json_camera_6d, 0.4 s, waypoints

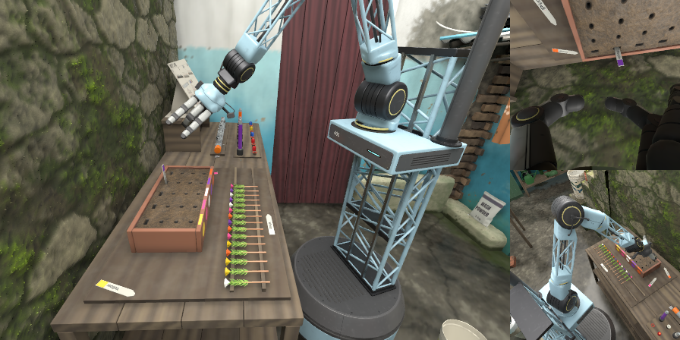R -245 -164 931, -70 66 29, -8 33 -94, 32, tips 0 -29 158, 30 124 157, 0 26 160, -30 124 157. Camera 553, 4 -89 -44
{"arm": {"position": [-0.245, -0.164, 0.931], "rotation": [0.713, 0.679, 0.173, -0.084, 0.329, -0.941], "gripper": 0.032, "thumb": [0.000, -0.029, 0.158], "index": [0.030, 0.124, 0.157], "middle": [0.000, 0.026, 0.160], "ring": [-0.030, 0.124, 0.157]}}

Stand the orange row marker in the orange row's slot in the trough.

{"arm": {"position": [-0.260, -0.184, 0.955], "rotation": [0.792, 0.338, 0.509, 0.263, 0.563, -0.783], "gripper": 0.033, "thumb": [0.000, -0.029, 0.158], "index": [0.030, 0.124, 0.157], "middle": [0.000, 0.026, 0.160], "ring": [-0.030, 0.124, 0.157]}}
